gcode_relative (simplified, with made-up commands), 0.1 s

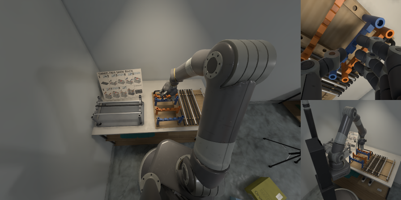R 518 259 204, 6 12 -99, 44 89 13, 15, tips 0 -21 176, 30 18 178, 0 18 178, -30 18 178. Base. Head 24 57. Camera 4 186 911, 50 22 -83, 41 -91 0

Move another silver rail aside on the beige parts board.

G91 G1 X11.8 Y-21.1 Z-1.9 A0.5 B-0.2 C3.3 S15.7
